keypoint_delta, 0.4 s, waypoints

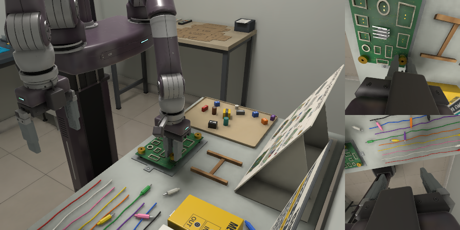R -264 362 559, 0 100 1, -57 1 -82, 94. L -10 559 744, 0 100 0, 82 0 -57, 22. Base. Camera 606, -1 50 87, 100 2 0

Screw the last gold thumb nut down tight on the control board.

R501500501499500499499499499 L500504501482500511518500486 B501500500
